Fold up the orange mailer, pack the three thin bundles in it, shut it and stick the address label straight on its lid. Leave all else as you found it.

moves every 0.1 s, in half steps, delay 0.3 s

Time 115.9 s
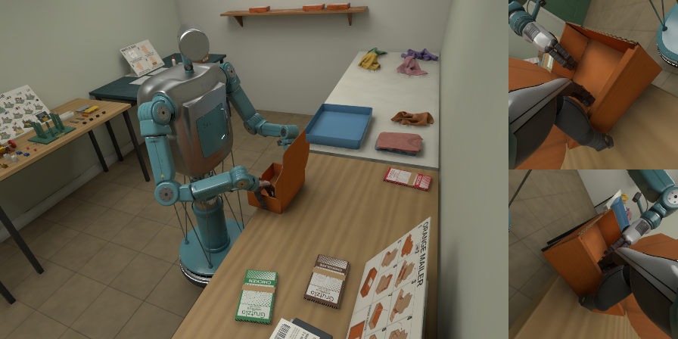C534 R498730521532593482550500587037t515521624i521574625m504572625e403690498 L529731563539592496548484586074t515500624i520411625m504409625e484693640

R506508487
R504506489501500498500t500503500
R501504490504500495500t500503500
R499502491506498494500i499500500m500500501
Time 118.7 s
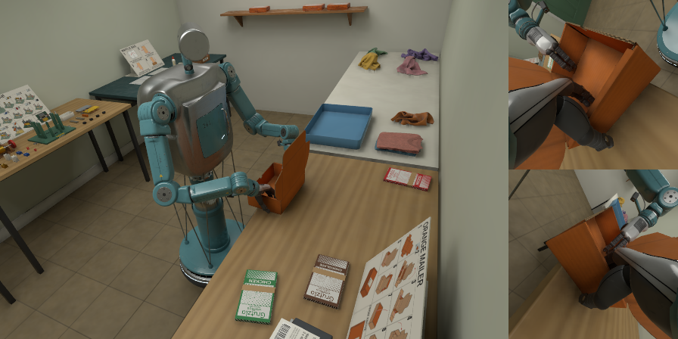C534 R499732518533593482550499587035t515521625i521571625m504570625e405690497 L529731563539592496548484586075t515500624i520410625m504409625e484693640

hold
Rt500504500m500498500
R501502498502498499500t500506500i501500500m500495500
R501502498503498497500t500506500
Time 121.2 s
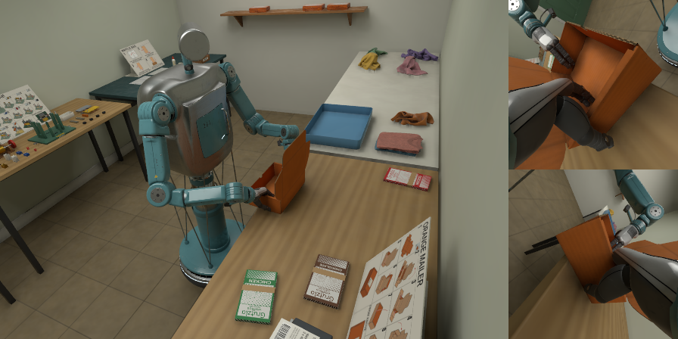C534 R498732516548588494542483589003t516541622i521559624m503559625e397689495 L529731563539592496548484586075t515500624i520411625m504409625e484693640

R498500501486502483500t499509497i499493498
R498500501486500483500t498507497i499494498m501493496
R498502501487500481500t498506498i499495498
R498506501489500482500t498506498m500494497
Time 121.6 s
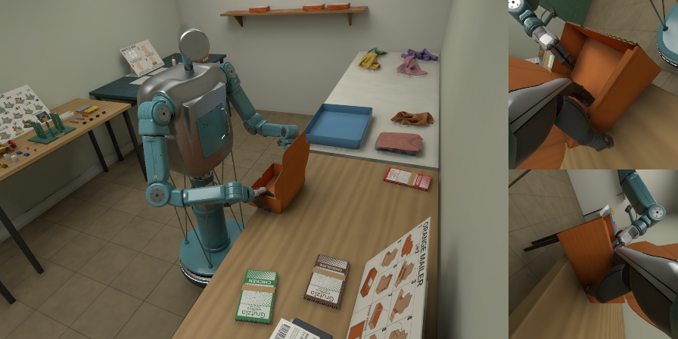C534 R498732516553584490542485590005t516540623i521559624m504559625e394690497 L529731563539592496548484586075t515500624i520411625m504409625e484693640

R498512501490500484500t498506498i500497499
R496518501491500489500t498506498m500495498
R494524500492500491500
R496526501
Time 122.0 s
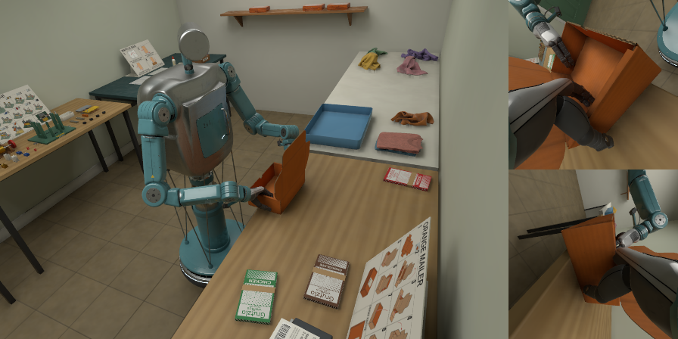C534 R499731516562577483541487590006t516538623i521558624m504558624e391690498 L529731563539592496548484586075t515500624i520410625m504409625e484693640

R495528503t500508497m500497499
R493530502
hold
Rt500507498m500497499
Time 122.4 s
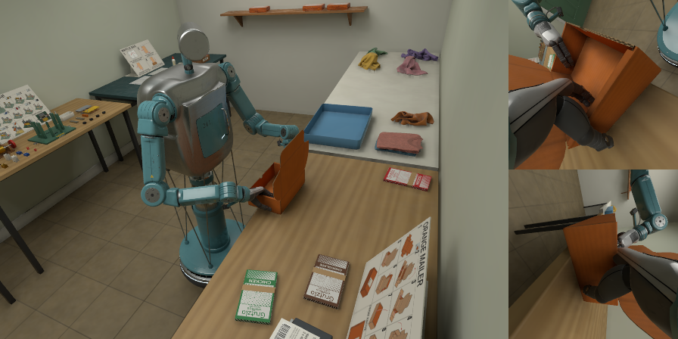C534 R499731516563576482541487590006t516538623i521559624m505559624e390690498 L529731563539592496548484586075t515500624i520410625m504409625e484693640

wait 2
R493518502t501510497i499496499m500496499 L507504490511502499500
R494508500t501518493i499491496m500494497 L513494477513504498500e532484472
R501502490t502521491i499488495m500492497 L519490464509502497500e542476471
R508498473t502522491i500487495 L522492456505498497500e542474471
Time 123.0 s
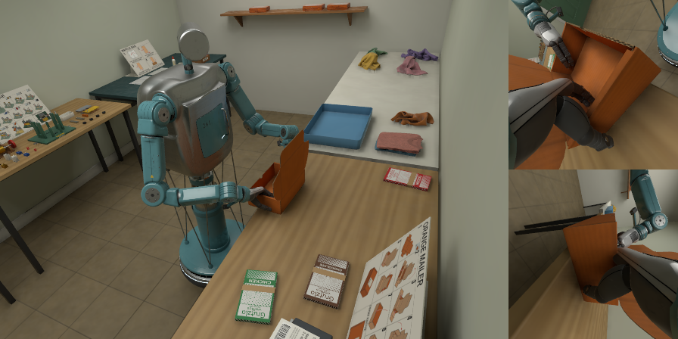C534 R499731515562576482542487590006t516538623i521559624m505559625e390690498 L529731562538592497548483586075t515500624i520410625m504409625e485692639

R521498452496494493500t502522490 L523498446502496499500e543470463
R529500438498492493500i500489496 L523502438500494500500e540466458
R532502430499490496500t501523490 L522502436500494500500e528468448
R531502432499490496500 L520502435501494498500
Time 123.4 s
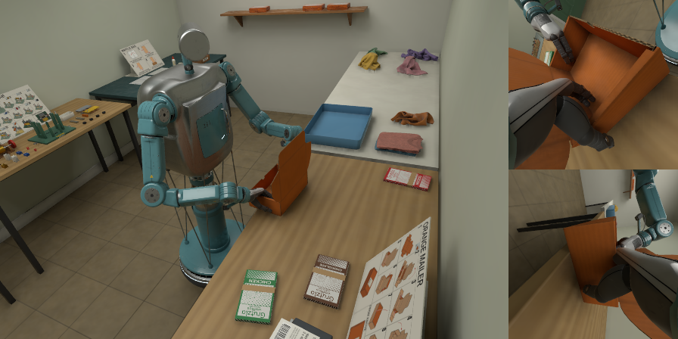C534 R501730508564575481540489591004t517538623i522557624m504557624e392689495 L535729552539592501547479585076t516500624i521408625m504409625e494687632

R532502430499492496500 L520502435501494498500
R532502430499492496500 L522502436501494498500
R532502430499490496500 L522502436501494498500
R530502436 L519502439500494500500
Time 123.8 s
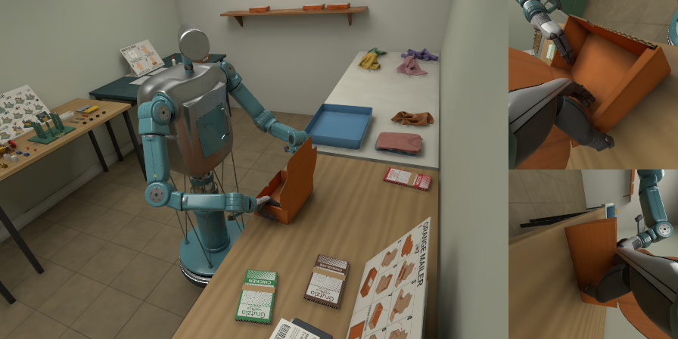C534 R507730495564575484536489593004t518538623i522557624m504557625e400685489 L539730540539592503544478587077t516500624i521408625m504409625e499681620

R519502460500494494500 L512500462500496500500e508470461
R508502488 L504500487
hold
hold
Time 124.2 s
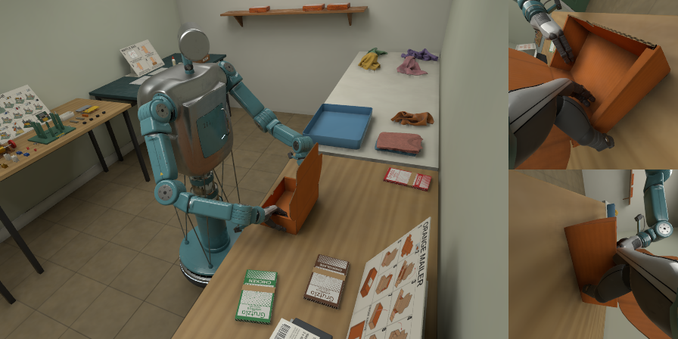C534 R513730482565575487532488594004t518538623i522557624m504557625e411681487 L542730529539592505541478589077t516500624i521408625m504409625e500673607

R499500502499500496500t499518493i499492497m500496498 L496498499501502498500
R497498503499502496500t500506498i499497499m500499499 L491494501500504500500
R496496505499502496500t500499500i500501500m500501500 L489492503500506500500
R496496505499504496500t500498500i500501500m500501500 L487492502502506501500t499497500i500501500
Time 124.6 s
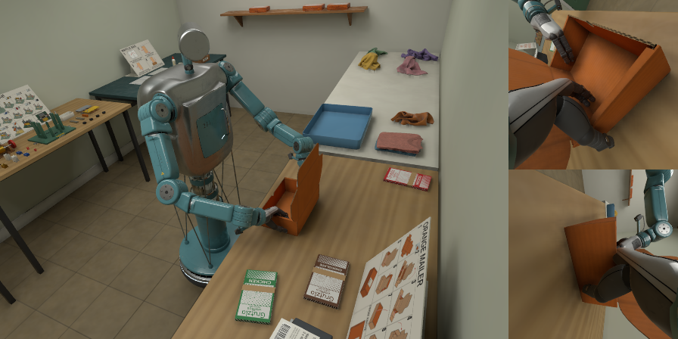C534 R513730482565575486533489594004t517538623i522557624m504557625e411681487 L542729529540592504541478589077t516500624i521408625m504409625e500673608

R494492505499506498500t500498500i501502500m500502500 L484484504502506501500t499497501
R497480503500506500500t500499500i500503500m500503500 L481474507500506500500t499497501
R499456502504504507500t500495499i500506500m500506500 L478456510
R503436503511502518500t499488500i500513501m500512501 L476440511t500498500
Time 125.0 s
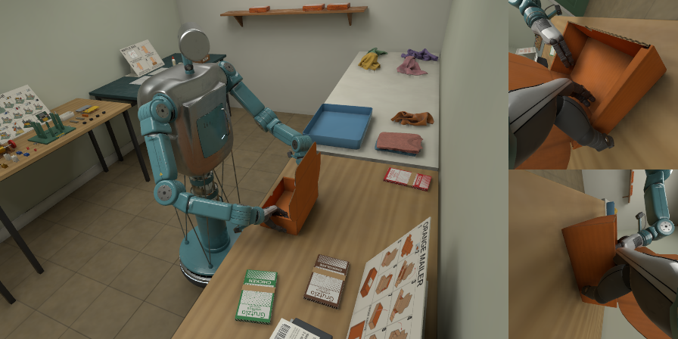C534 R512729483566574484536489593010t517534624i522559624m504558625e408682487 L540727529539592503545478587075t515499624i521408625m504409625e500674610

R508424502517500532500t498480499i500518501m500516500 L473432513t500498500
R509426499521500540500t498483500i499516501m500515500 L474438515t501500500
R505452497517500528500t499491500i499508500 L484462510t500501500
R502482501507500512500 L495486503
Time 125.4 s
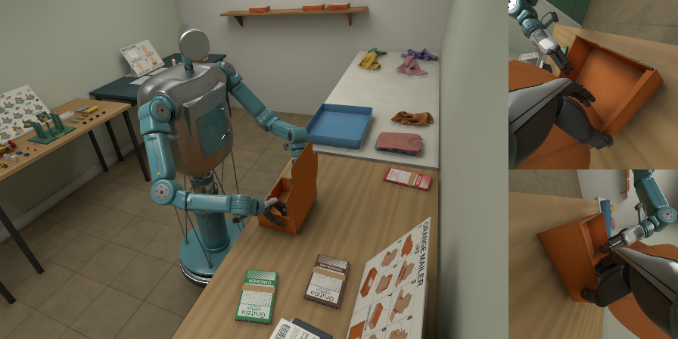C534 R512717483555583488539487591032t517523624i522571625m504570625e410677482 L534715531540592501546479586073t515497625i521409625m504409625e501676614

R500500500 L500498500
hold
hold
hold
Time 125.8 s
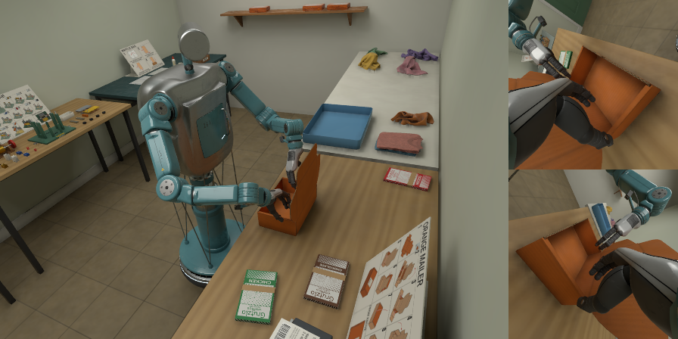C534 R512711483544590494541486590050t515514624i521579625m504579625e416672479 L532710533539592502546479586074t515498625i521409625m504409625e502676615

R499500502 L500500500
R499498502 L500498500
hold
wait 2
Rt500498500i500503500
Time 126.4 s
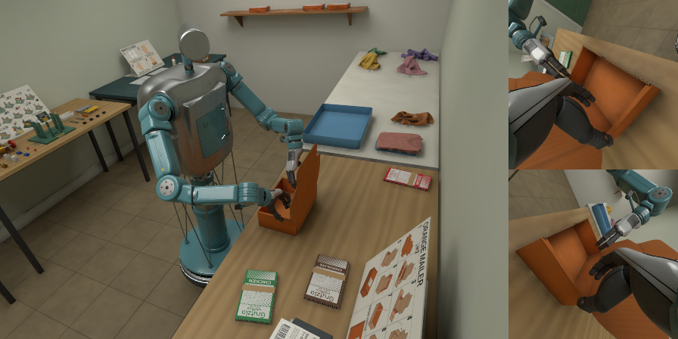C534 R512711484544590494541486590050t515514624i521579625m504579625e416673479 L532710533539592502546478586074t515498625i521409625m504409625e502676615

Rt499487501i500517498m500509500
Rt497470497i500532493m500521498
Rt498460489i500540486m500539490
Rt501462482i500535484m500542483
Rt501475484i500522487
Rt501488490m500515491
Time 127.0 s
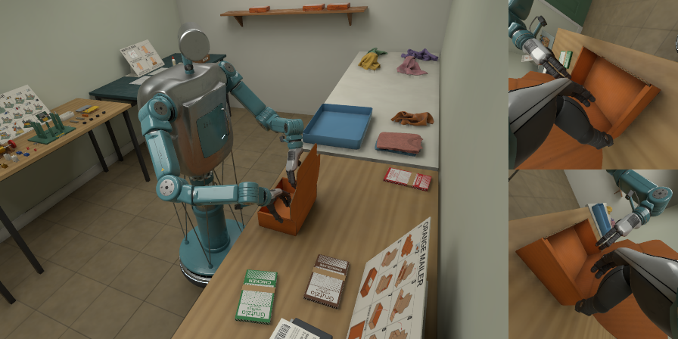C534 R512711484544590494541486590086t514496624i521601622m504593624e415673479 L532710533539592502546478586074t515498625i521409625m504409625e502676615

Rm500505497
Rt501498497
R483504487503514503500t501504504i500495505m500496504 L498496514497496503500e507504519
R454508459508538509500t501506505i500497503m500498501 L495488538491488508500e517508555
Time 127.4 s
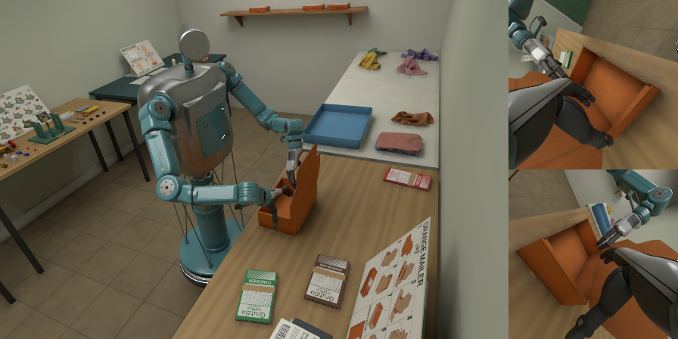C534 R512711484544590494541486590096t514465608i521629607m504629609e415673479 L532710533539592502546478586074t515498625i521409625m504409625e502676615

R431510437510554514500t500502502i500499502m500499502 L493484558488482513500e522508580
R425510429512560516500t500502501i500498501m500499501 L491482564485480514500e512510583
R427512430514560517500t500508505i500492504m500495502 L491482562485480516500
R428512428514560517500t500501501i500498501m500499500 L491482562487482517500
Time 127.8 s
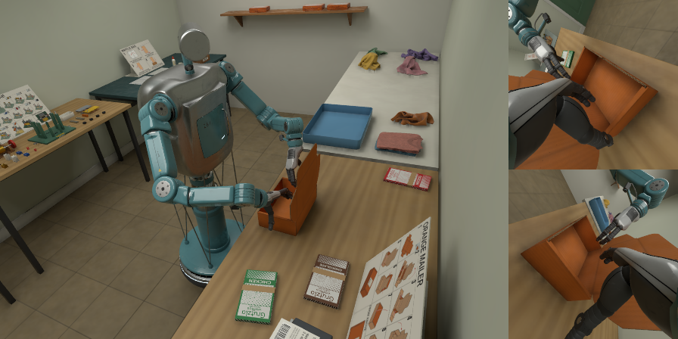C534 R504713476537592489561485578096t515468610i521627610m504627610e405673477 L531708540535594500540485590074t515498625i521409625m504409625e505677625

R428510428512562516500t500505503i500495503m500497501 L491482562487482515500
R426510427512562516500t500496498i500503499m500501501 L493482563487480515500
R425512429512560516500t500501500i500501500m500500501 L493482563485480514500
R428512428512560516500t500505503i500497501m500498501e456486499 L493482563485480514500
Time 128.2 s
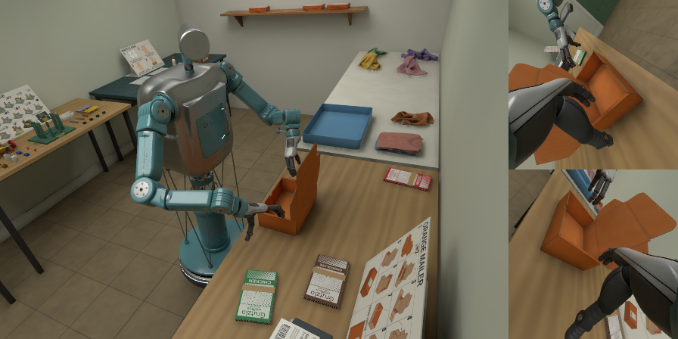C534 R488715460519597486590488542096t515471612i521623612m504625611e389669474 L529704553525597494528499596074t515498625i521409625m504409625e503681640

R428512428512562516500t500498499i500501499m500501500 L493484565487480515500
R426512427512562516500i500502499m500501500 L491484562487482515500
R442510443509548513500 L494486548490486512500
R471506470504524507500 L497494524
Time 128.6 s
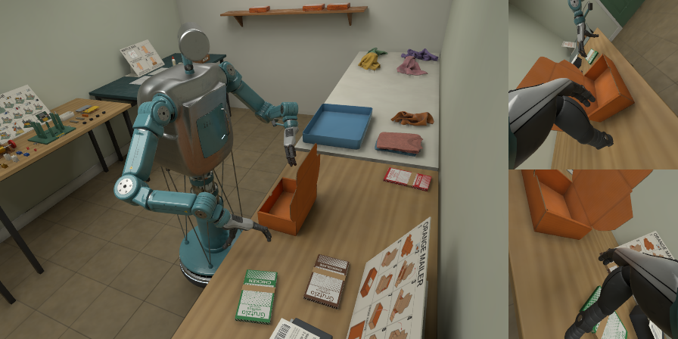C534 R473717447504599489600496504096t515473614i521622613m504624613e379666473 L527701564517598487515511598074t515498625i521409625m504409625e497683655

R494502492501506502500 L500500506499498502500
hold
hold
B503497501
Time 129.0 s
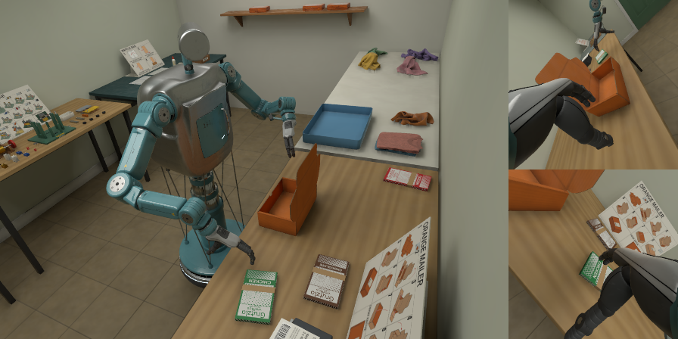C534 R463719438495600495597504476096t515469611i521625611m504626613e377664473 L526698572512598482506517598074t515498625i521409625m504409625e494683662

B511488505
B521477510
B530468514
B535463516
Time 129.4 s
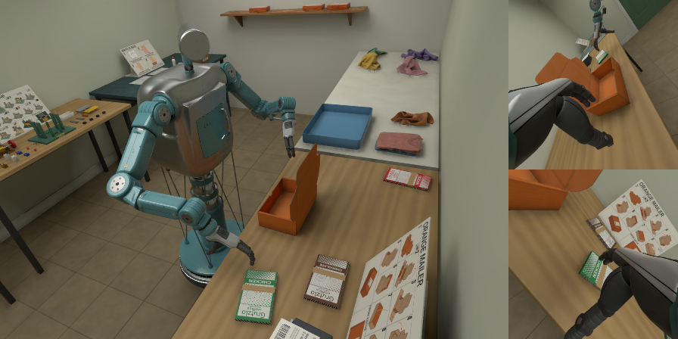C534 R464719437495600495597504476096t515469611i521625611m504626613e378664470 L526698572512598482505517598074t515498625i521409625m504409625e495683660

L501500498 B534463516
B529469514
B520479510
B508491504
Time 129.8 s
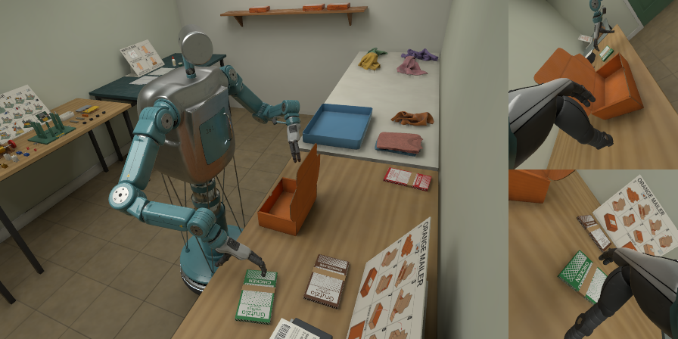C534 R478719418495600495598504481096t515469611i521625611m504626613e389664448 L533698555513598483500517599074t515498625i521409625m504409625e497683644

hold
hold
hold
hold
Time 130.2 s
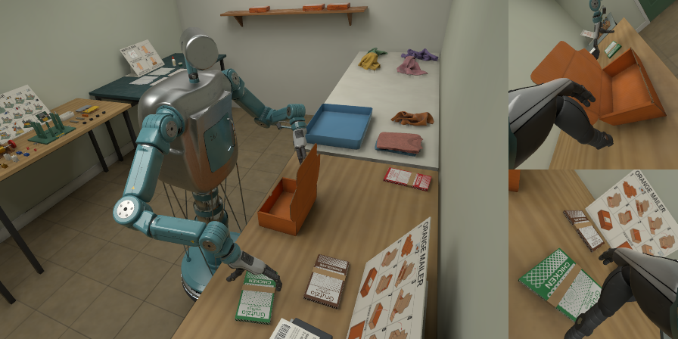C534 R483719412495600495598504483096t515469611i521625611m504626613e394664440 L536698550513598483499517599074t515498625i521409625m504409625e498683638

hold
hold
R503542505
R505584510
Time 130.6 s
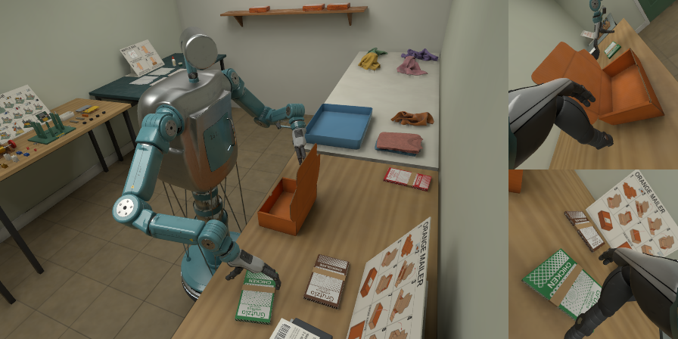C534 R483719412495600495598504483096t515469611i521625611m504626613e394664441 L536698550513598483499517599074t515498625i521409625m504409625e498683638

R503588509
R501562504
R500532500
R500512500
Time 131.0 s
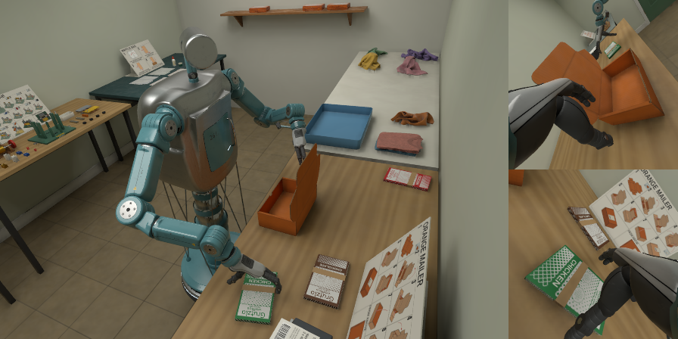C534 R483730413495600495598504483096t515469611i521625611m504626613e396670444 L536698550513598483499517599074t515498625i521409625m504409625e498683638

hold
hold
Rt500502502i500497502m500497502
Rt500505503i500495504m500495504
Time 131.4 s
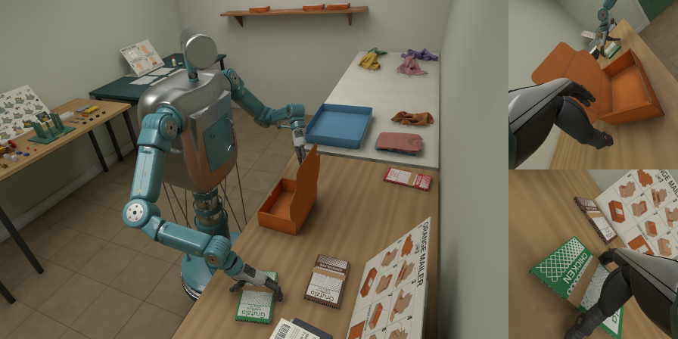C534 R484736413495600495598504483096t515469611i521625611m504626613e398672445 L536698550513598483499517599074t515498625i521409625m504409625e498683638

Rm500495504
Ri500496503m500494504
Ri500495504m500493504
Rt500501501i500495504m500493504
Rt500495497i500495503m500493504
